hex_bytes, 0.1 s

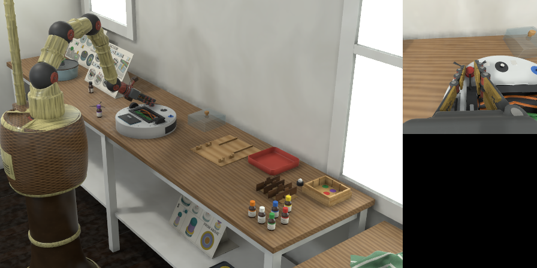R -293 1300 3247, 66 56 50, 60 0 -80, 23. Base. Camera 1400, 0 42 91, 100 0 0

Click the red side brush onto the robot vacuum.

7FF8017FA800800800C04800800800
